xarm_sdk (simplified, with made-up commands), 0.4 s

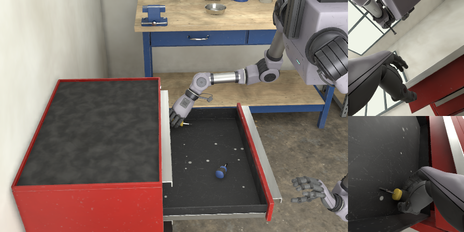R 473 -253 23, 38 -29 -88, 45 89 -10, 36, tips 15 18 125, 22 68 126, 5 71 126, -13 69 122, -33 71 109. L 76 241 57, 99 0 -11, -11 0 -99, 70, tips 15 -4 124, 24 -90 126, 5 -90 125, -15 -89 122, -37 -89 109. Base. Camera 542 1179 1039, -3 -82 -57, -100 4 0
right.set_servo_cartesian([473.1, -252.6, 22.9, -173.5, 27.9, 155.9])
right.set_gripper_position(321)
right.move_thumb(15.3, 18.3, 124.7)
right.move_index(22.3, 68.0, 125.9)
right.move_middle(5.0, 70.9, 125.8)
right.move_ring(-12.7, 68.8, 121.8)
right.move_little(-33.1, 71.0, 109.5)
left.set_servo_cartesian([75.9, 241.4, 56.7, -96.1, 0.1, -90.2])
left.set_gripper_position(622)
left.move_thumb(14.7, -4.4, 124.3)
left.move_index(24.4, -89.7, 125.6)
left.move_middle(5.0, -89.7, 125.1)
left.move_ring(-14.6, -89.2, 121.6)
left.move_little(-36.9, -89.2, 108.9)
base.move(0.0, 0.0, 0.0)

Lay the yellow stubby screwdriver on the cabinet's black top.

right.set_servo_cartesian([471.0, -252.2, 24.3, -173.5, 27.9, 155.9])
right.set_gripper_position(151)
right.move_thumb(18.1, 49.3, 115.2)
right.move_index(21.1, 52.2, 120.7)
right.move_middle(5.0, 62.0, 122.5)
right.move_ring(-11.6, 62.0, 121.8)
right.move_little(-31.7, 63.8, 109.5)
left.set_gripper_position(626)
left.move_thumb(14.8, -4.4, 124.7)
left.move_index(24.3, -90.1, 125.7)
left.move_middle(5.0, -90.3, 124.8)
left.move_ring(-14.5, -89.1, 121.6)
left.move_little(-37.2, -89.2, 108.5)
base.move(0.1, 0.0, 0.0)
